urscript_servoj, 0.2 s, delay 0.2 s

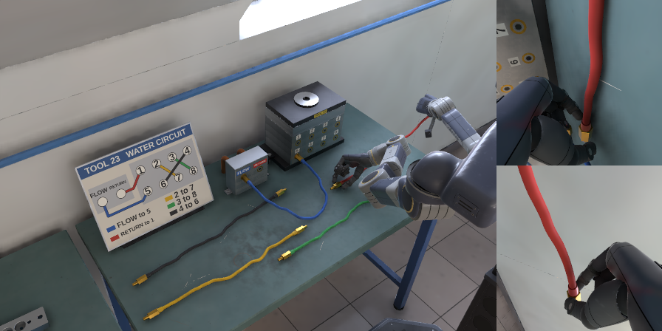R joints 49 29 -34 76 -15 -50 -36, 563 -530 70, 4 -81 -58, 98 14 -12, 3, tips 17 35 124, 15 61 125, 7 46 62, -10 43 55, -22 42 50. L joints -30 52 -55 35 -11 -100 41, 519 13 15, -11 81 -57, -99 -5 12, 19, tips 15 -23 125, 15 -70 125, 6 -43 74, -10 -40 66, -21 -39 60. Torso joints 655. Base. Camera -323 1006 1220, 61 -43 -67, -58 -82 0
servoj([0.8470, 0.5054, -0.6003, 1.3283, -0.2538, -0.8696, -0.6306]) # right
rq_move(246) # right
set_thumb([0.017, 0.035, 0.124]) # right
set_index([0.015, 0.061, 0.125]) # right
set_middle([0.007, 0.046, 0.062]) # right
set_ring([-0.010, 0.043, 0.055]) # right
set_little([-0.022, 0.042, 0.050]) # right
servoj([-0.5261, 0.9062, -0.9623, 0.6059, -0.1970, -1.7454, 0.7230]) # left
rq_move(206) # left
set_thumb([0.015, -0.023, 0.125]) # left
set_index([0.015, -0.070, 0.125]) # left
set_middle([0.006, -0.043, 0.074]) # left
set_ring([-0.010, -0.040, 0.066]) # left
set_little([-0.021, -0.039, 0.060]) # left
set_torso([0.655])
set_base([0.000, 0.000, 0.0000])

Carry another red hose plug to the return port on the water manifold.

servoj([0.8460, 0.5066, -0.6002, 1.3267, -0.2539, -0.8698, -0.6297]) # right
rq_move(255) # right
set_thumb([0.015, 0.050, 0.119]) # right
set_index([0.018, 0.046, 0.120]) # right
set_ring([-0.010, 0.044, 0.056]) # right
set_little([-0.022, 0.042, 0.051]) # right
servoj([-0.5249, 0.9003, -0.9626, 0.6067, -0.1969, -1.7338, 0.7232]) # left
set_little([-0.022, -0.039, 0.059]) # left
set_base([0.000, 0.000, -0.0002])
